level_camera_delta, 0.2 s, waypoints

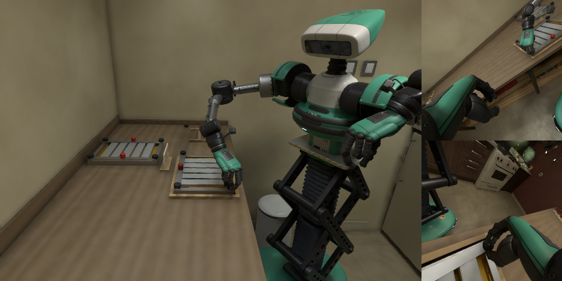R 88 526 858, 0 100 0, 68 0 -74, 16, tips 8 28 123, 24 59 125, 6 58 125, -10 40 60, -21 40 55. L 365 288 589, 1 100 1, 100 -1 4, 16, tips 15 -31 125, 23 -61 126, 7 -62 126, -10 -40 66, -21 -39 59. Base. Camera 573, 1 38 93, 100 -3 0

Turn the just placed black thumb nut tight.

R499498499499524500484t512528491i497487495m499487493r500500498l500500498 L500500500500500500501t500500500m500500500r500500500l500500499 B500500500
